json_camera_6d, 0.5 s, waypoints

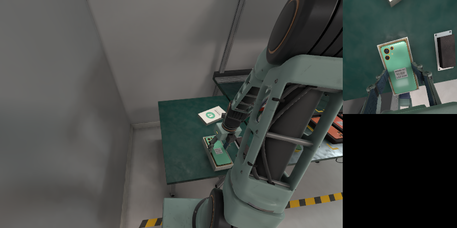R 252 181 694, 0 70 72, 98 -13 13, 77. Base. Camera 692, 0 -70 -72
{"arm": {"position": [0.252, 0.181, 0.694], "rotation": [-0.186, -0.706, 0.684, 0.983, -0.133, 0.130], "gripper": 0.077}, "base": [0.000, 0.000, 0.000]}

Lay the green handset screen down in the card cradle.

{"arm": {"position": [0.252, 0.184, 0.695], "rotation": [-0.185, -0.707, 0.683, 0.983, -0.133, 0.129], "gripper": 0.071}, "base": [0.000, 0.000, 0.000]}
